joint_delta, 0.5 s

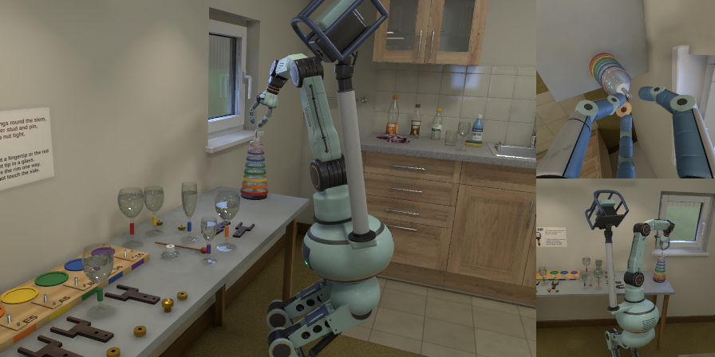R joints 77 10 84 29 74 -17, 218 -468 353, 33 -11 -94, 39 -89 24, 28, tips 0 -9 148, 25 14 147, -24 15 147. Torso joints 154. Base. Camera 243 1582 611, -4 -97 -24, -100 3 4

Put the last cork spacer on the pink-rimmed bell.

R495539454521539501486t500504498i500500500m506495498
